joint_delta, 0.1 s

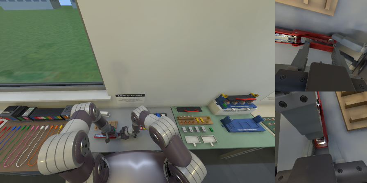R joints -35 61 45 71 -57 -45 3, 338 166 19, 1 73 -68, 100 0 1, 33. L joints 10 13 82 74 35 13 -41, 330 210 58, 1 -13 -99, 6 -99 13, 56. Torso joints 794. Base. Camera 23 -1 893, 71 -2 -70, -3 -100 0

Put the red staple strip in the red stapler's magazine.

R500502501498503502496467 L501538455513466510531496 B500500500
